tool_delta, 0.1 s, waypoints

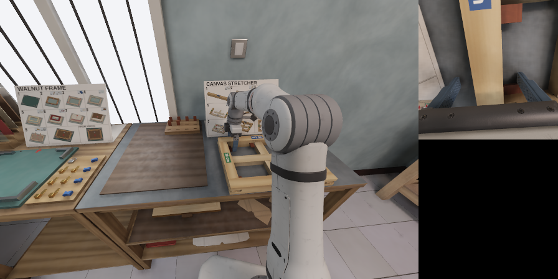R 118 445 571, 0 100 -1, 10 -1 -100, 98. Base. Camera 461, 0 60 80, 100 0 0

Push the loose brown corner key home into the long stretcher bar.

R500511500500500500500 B499500500
